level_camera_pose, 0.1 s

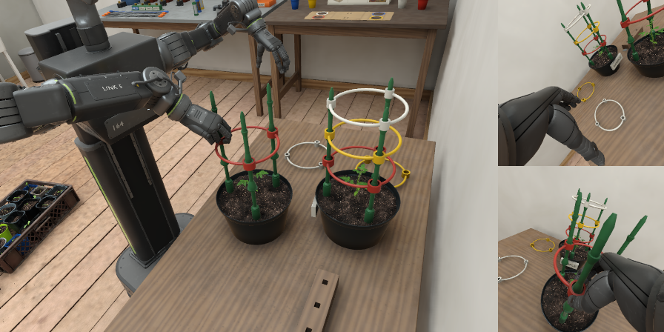R -122 445 693, 19 92 35, 88 0 -48, 24, tips 13 19 104, 20 55 105, 5 56 105, -8 35 50, -18 34 46. L 23 425 1048, 0 100 0, -77 0 63, 81, tips 13 10 103, 18 -89 104, 3 -90 105, -11 -90 102, -24 -88 86. Base. Camera 737, -7 62 78, 99 11 0
R469611423519592535588500452024t500500500i500500500m500500500r500500500l500500500 L506606512500600500423500563081t500500500i500500500m500500500r500500500l500500500 B500500500

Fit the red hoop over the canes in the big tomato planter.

R469618423520592535588499452008t500506499i500497499m500497499r500500499l501500500
